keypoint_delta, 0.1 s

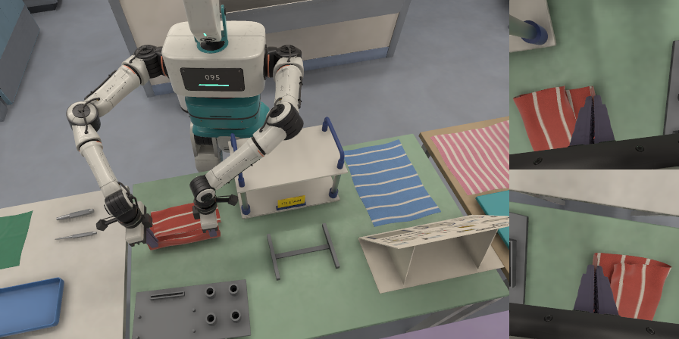R -400 1090 485, 10 99 -2, -19 4 98, 3. L -201 1090 521, -3 100 -5, 18 -4 -98, 3. Base. Camera 1142, -4 81 58, 100 5 0

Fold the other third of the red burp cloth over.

R491482542504499489503501497 L492483542504498489502500497 B500500500
